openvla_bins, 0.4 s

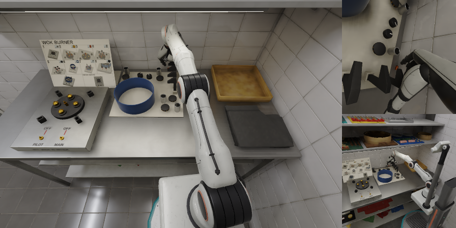R 15 -349 1053, 50 31 81, -78 -25 58, 125, tips 19 -41 163, 22 148 176, 8 61 106, -14 57 94, -30 56 85. Base. Camera 711, 0 -60 -80

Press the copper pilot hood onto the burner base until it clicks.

130 129 132 127 129 123 233 128 128 128 128 128 128 128 128 128 128 128 128 128 128 128 128 128 128
